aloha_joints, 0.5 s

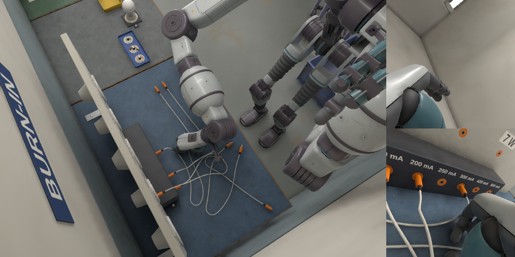R joints 82 21 -85 99 28 -105 116, 688 5 798, 0 1 -100, 72 -69 -1, 7, tips 24 39 133, 27 77 134, 9 54 93. L joints 93 15 5 128 18 -87 6, 640 270 1645, 96 -6 -27, -27 2 -96, 119, tips 21 14 152, 30 -130 154, 6 -130 154. Torso joints 480. Base. Camera 912 285 2021, -23 -27 -94, -79 62 2
[1.631, 0.264, 0.088, 2.238, 0.318, -1.514, 0.110, 1.00, 0.021, 0.014, 0.152, 0.030, -0.130, 0.154, 0.006, -0.130, 0.154, 1.436, 0.374, -1.480, 1.722, 0.497, -1.841, 2.030, 0.06, 0.024, 0.039, 0.133, 0.027, 0.077, 0.134, 0.009, 0.054, 0.093, 0.480, 0.000, 0.000, 0.000]

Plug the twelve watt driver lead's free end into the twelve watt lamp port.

[1.631, 0.264, 0.089, 2.237, 0.318, -1.513, 0.109, 1.00, 0.021, 0.013, 0.152, 0.030, -0.130, 0.154, 0.006, -0.130, 0.154, 1.433, 0.372, -1.481, 1.716, 0.495, -1.837, 2.029, 0.01, 0.024, 0.044, 0.133, 0.027, 0.075, 0.135, 0.009, 0.054, 0.092, 0.480, 0.000, 0.000, 0.000]
